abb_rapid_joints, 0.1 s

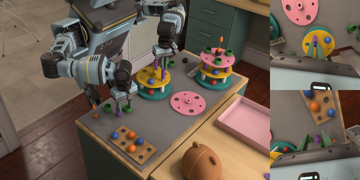R joints 133 51 -101 90 -80 91 52, 548 -328 134, 0 1 -100, -24 -97 0, 45. L joints 132 4 -89 72 104 -97 38, 525 -26 197, 0 0 -100, -50 -87 0, 8. Torso joints 404. Base. Camera 1229 -957 1022, -53 55 -65, 72 69 -1
T_ROB_R: MoveAbsJ [132.5,51.5,-101.4,90.3,-80.0,90.8,51.9], vmax, fine, tool0;
T_ROB_R: g_MoveTo 44.8;
T_ROB_L: MoveAbsJ [131.9,4.1,-89.1,71.7,103.6,-96.7,38.4], vmax, fine, tool0;
T_ROB_L: g_MoveTo 8.3;
Set_torso [404.3];
Set_base [0.0,0.0,0.0];

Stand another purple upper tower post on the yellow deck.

T_ROB_R: MoveAbsJ [130.1,54.3,-101.4,85.7,-82.4,89.8,38.6], vmax, fine, tool0;
T_ROB_L: MoveAbsJ [131.8,4.1,-89.1,71.6,103.6,-96.7,38.3], vmax, fine, tool0;
T_ROB_L: g_MoveTo 0.3;
